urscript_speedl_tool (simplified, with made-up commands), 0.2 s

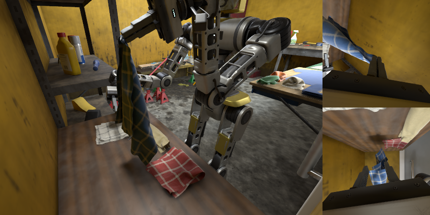R -161 298 551, 30 41 -86, 89 21 41, 45. L -73 12 374, -85 42 -31, -29 -87 -39, 2. Base. Camera 1269, -1 46 89, 100 2 0

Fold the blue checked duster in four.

right: speedl(in_tool([0.000, 0.000, 0.000, 0.00, 0.00, 0.00]), a=5)
right: rq_move(150)
left: speedl(in_tool([0.000, 0.000, 0.000, 0.00, 0.00, 0.00]), a=5)
left: rq_move(250)
set_base([0.000, 0.000, 0.00])
